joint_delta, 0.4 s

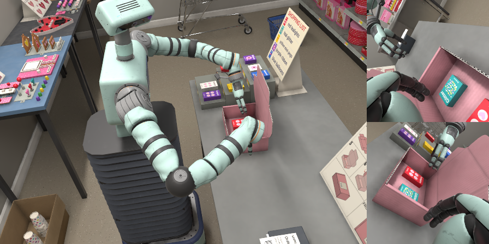R joints 32 67 -24 108 114 -76 -13, 450 -256 937, 2 3 -100, 39 92 4, 54, tips 12 6 105, 18 72 106, 3 72 106. L joints 61 38 -53 100 95 -73 -12, 474 6 931, 22 -1 -98, 5 100 0, 70, tips 13 2 104, 17 -80 105, 4 -80 105. Torso joints 264. Base. Camera 211 -1153 1832, 0 78 -63, 99 -10 -12

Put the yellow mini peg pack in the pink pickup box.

R501501501501501500501501t500501500i500500500m500500500 L439635558548598493409501t500500500i500500500m500500500 T499 B500500500
